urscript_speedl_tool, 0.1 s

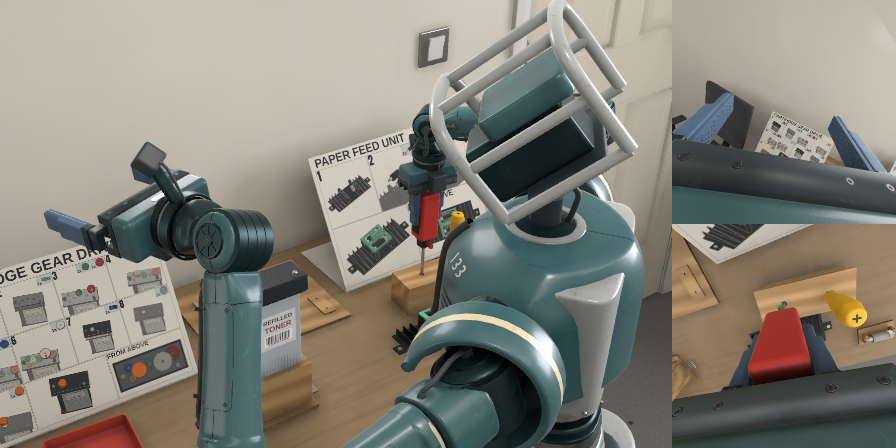R 178 969 1637, -1 100 1, 88 0 47, 42. L -261 505 896, -77 11 63, 63 -6 78, 110. Base. Camera 1184, 0 52 86, 100 0 0

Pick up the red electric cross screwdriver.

speedl(in_tool([-0.017, -0.049, -0.169, -0.03, 0.20, 0.00]), a=5) # right
rq_move(196) # right
speedl(in_tool([0.000, 0.000, 0.000, 0.00, 0.00, 0.00]), a=5) # left
rq_move(0) # left
set_base([0.000, 0.000, 0.00])
